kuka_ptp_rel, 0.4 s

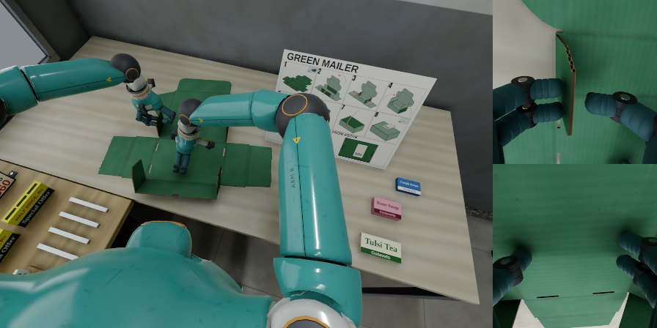R joints 104 26 -102 79 -70 46 65, 470 82 21, -5 32 -95, -100 -2 4, 81, tips 0 -50 145, 12 49 146, -12 48 147. L joints 97 48 -93 71 -78 67 -49, 583 173 53, 3 -8 -100, 0 -100 8, 17, tips 0 17 127, 12 -17 129, -12 -17 129. Torso joints 462. Base. Camera 99 -154 706, 47 3 -88, 8 -100 1

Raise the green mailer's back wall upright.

R: PTP_REL {A1 -0.03, A2 -0.02, A3 0.01, A4 -0.05, A5 0.03, A6 0.01, A7 -0.05}
R: GRIP(83.3)
R: SET_index({index_x 0.0, index_y -1.0, index_z 0.8})
L: PTP_REL {A1 0.59, A2 0.28, A3 -1.52, A4 0.99, A5 -2.44, A6 0.59, A7 1.36}
L: GRIP(22.3)
L: SET_thumb({thumb_x 0.0, thumb_y 7.3, thumb_z 4.8})
L: SET_index({index_x 0.0, index_y -5.3, index_z 3.4})
L: SET_middle({middle_x 0.0, middle_y -5.3, middle_z 3.4})
